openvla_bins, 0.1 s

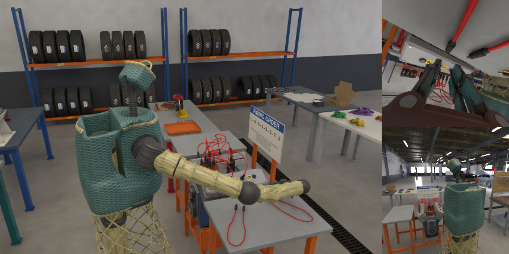R 525 401 1845, -64 19 75, -70 27 -66, 28. Base. Camera 1128, -1 -93 -37

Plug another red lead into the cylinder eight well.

129 136 132 128 131 129 64 128 128 128
